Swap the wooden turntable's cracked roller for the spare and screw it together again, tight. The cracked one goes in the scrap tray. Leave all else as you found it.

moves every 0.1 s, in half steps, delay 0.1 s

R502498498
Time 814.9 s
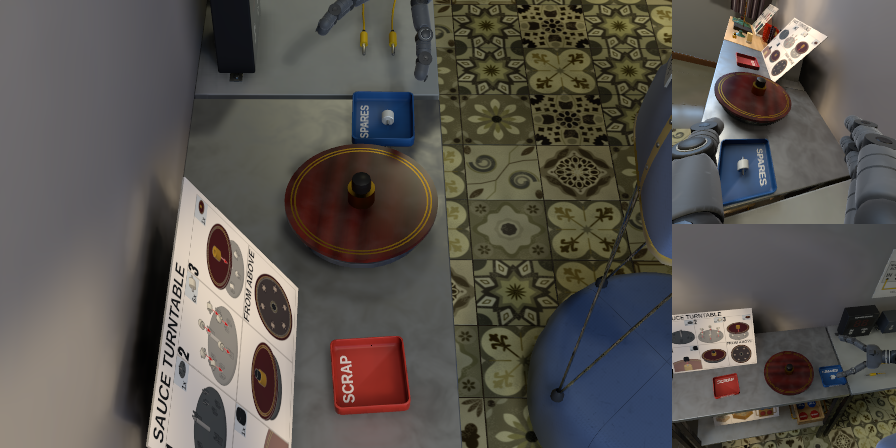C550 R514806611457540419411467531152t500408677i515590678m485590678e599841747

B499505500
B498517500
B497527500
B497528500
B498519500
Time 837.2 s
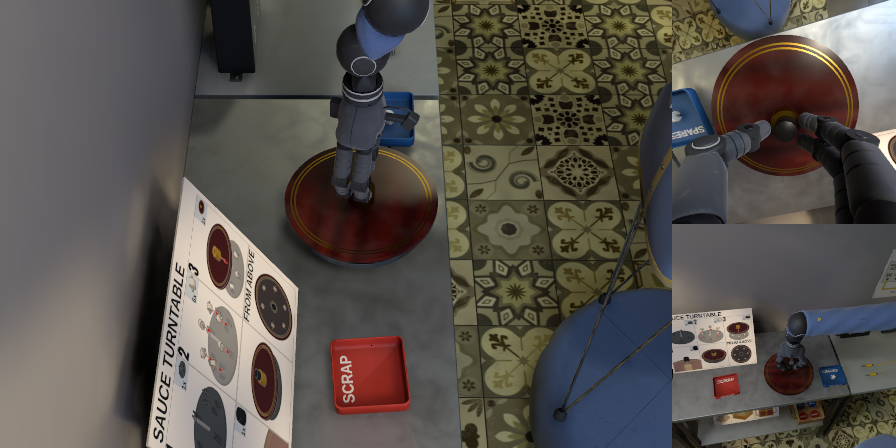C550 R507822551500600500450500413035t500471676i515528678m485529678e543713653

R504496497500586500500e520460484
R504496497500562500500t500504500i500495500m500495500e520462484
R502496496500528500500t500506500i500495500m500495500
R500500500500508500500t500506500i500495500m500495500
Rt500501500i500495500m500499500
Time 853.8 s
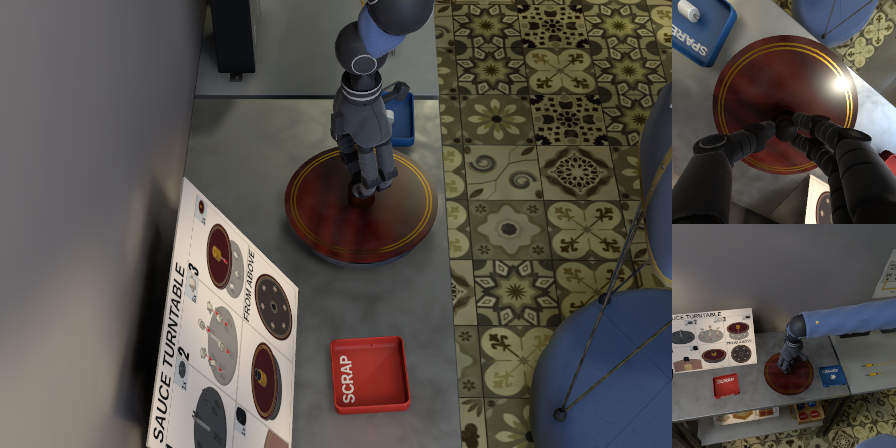C550 R506821551501600500566500425019t500479676i515521678m485520678e557691642

R502496496500398502500
R502496496500398502500e524472473
R502496498500398500500
R502496498500398500500
R502496498500398502500e524474469
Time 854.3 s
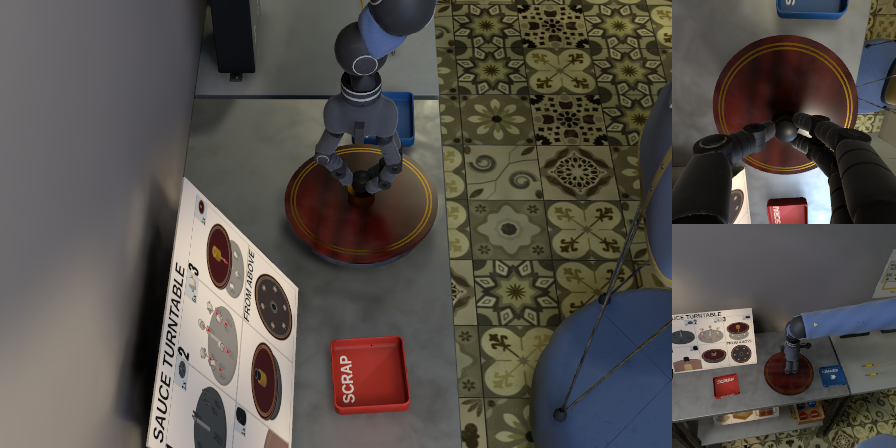C550 R506821551500600500599500511019t500478676i515520678m485520678e563683635

R502496498500398502500
R502496498500398500500e525474465
R502496498500398500500
R502496498500400502500
R502496498500398502500e529478463
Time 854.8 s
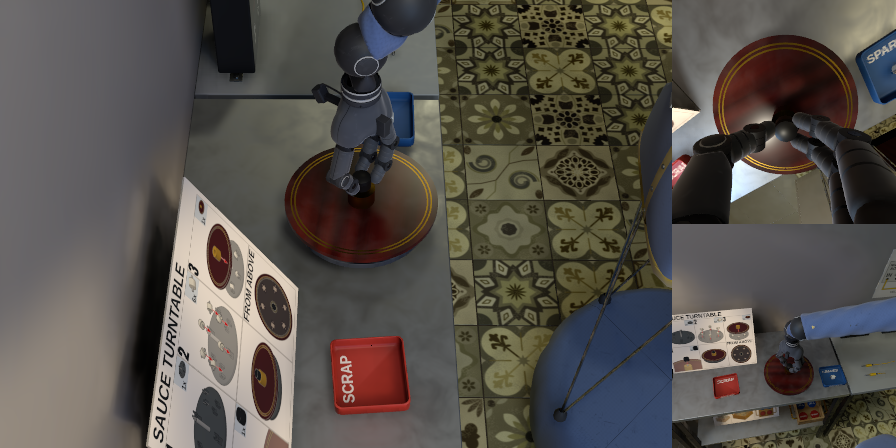C550 R507821550500600500547500588019t500478676i515520678m485520678e571675626

R502496500500398502500
R502496500500398500500
R502494500500398500500e525480459
R502492500500400502500
R502492500500402502500e517488474
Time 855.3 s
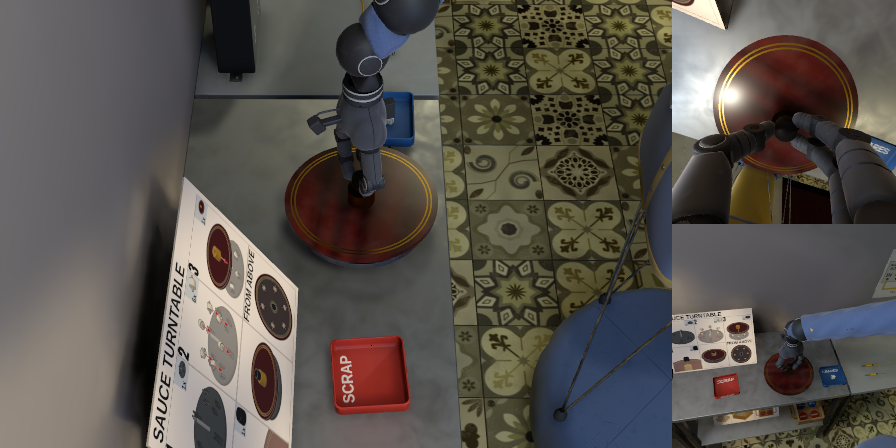C550 R507821551500600500455500589019t500478676i515520678m485520677e579669615

R502494500500410500500e490508515
R500494498500432500500e473518539
R500496500500464500500
hold
hold
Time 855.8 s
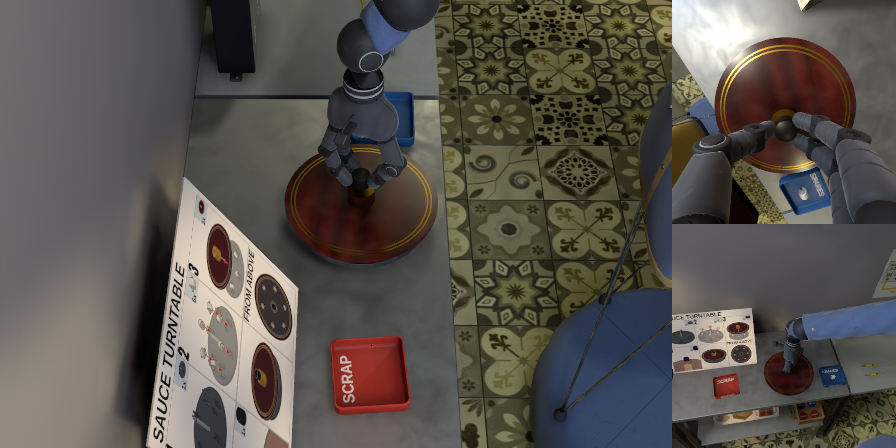C550 R507820551500600500412501548019t500478676i515520678m485520678e578670618

Rt500528487m500479492
Rt500523490i500480492m500483494
R500496498t500521492i500481493m500485495e493506505
R503472494e493504523
R505446489t500523490i500480492m500483494e493504541
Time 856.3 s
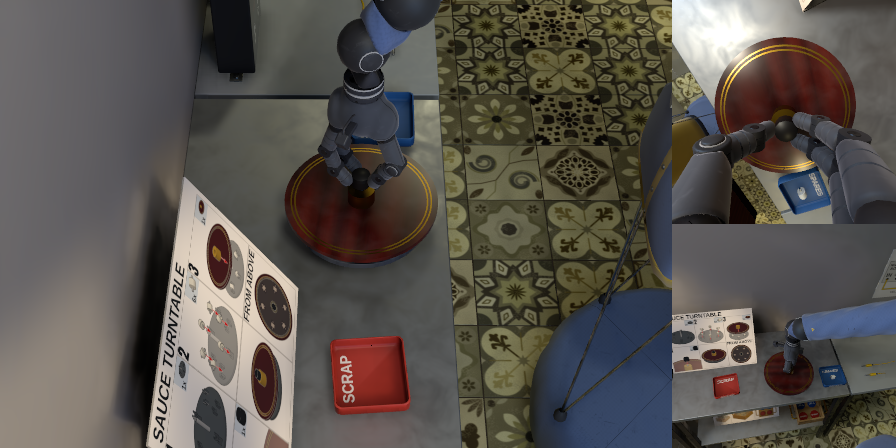C550 R507819551500600500413500548020t500478676i515520678m485520678e577670621

R517458460e481514526
R532494425t500525489i500479492m500482493e472522480
R536522404t500527487i500477490m500480492
R539528400t500524490i500480492m500483494
R541532402t500522491i500482493m500485495
